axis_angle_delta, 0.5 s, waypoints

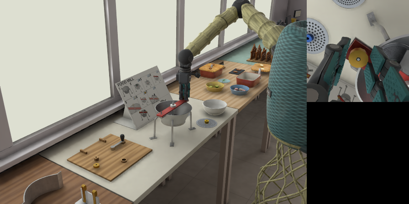R 549 -430 196, 0 0 -100, 23 97 0, 35. Base. Camera 590 1313 916, 7 -91 -40, -100 -7 -2

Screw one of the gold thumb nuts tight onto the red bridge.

position: 0.0 0.0 0.1; rotation: 0.00 0.00 1.00 26.6; gripper: 1.4
base: 0.1 0.0 0.0
